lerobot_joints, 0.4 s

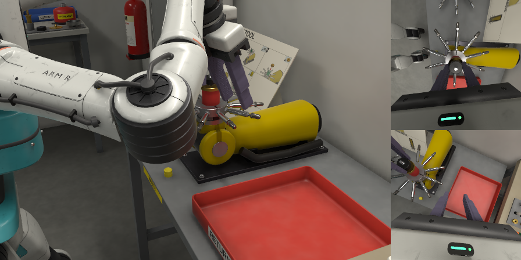R joints 77 53 -57 116 -105 97 44, 501 -222 281, 40 9 -91, 22 -98 0, 46. L joints 100 -1 -91 53 -82 95 153, 549 -12 251, 1 0 -100, 99 15 1, 41. Torso joints 363. Camera 117 -881 581, 37 82 -44, 91 -42 -3
{"right_j1.pos": 77.3, "right_j2.pos": 52.6, "right_j3.pos": -57.0, "right_j4.pos": 115.9, "right_j5.pos": -105.3, "right_j6.pos": 96.9, "right_j7.pos": 44.2, "right_grip.pos": 36, "left_j1.pos": 99.8, "left_j2.pos": -0.6, "left_j3.pos": -90.8, "left_j4.pos": 52.9, "left_j5.pos": -81.8, "left_j6.pos": 94.8, "left_j7.pos": 152.5, "left_grip.pos": 32, "t1.pos": 363.4}

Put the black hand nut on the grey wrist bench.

{"right_j1.pos": 77.3, "right_j2.pos": 52.6, "right_j3.pos": -57.0, "right_j4.pos": 115.9, "right_j5.pos": -105.3, "right_j6.pos": 96.8, "right_j7.pos": 44.2, "right_grip.pos": 36, "left_j1.pos": 99.7, "left_j2.pos": -0.8, "left_j3.pos": -90.8, "left_j4.pos": 52.5, "left_j5.pos": -81.8, "left_j6.pos": 95.0, "left_j7.pos": 152.0, "left_grip.pos": 40, "t1.pos": 363.4}
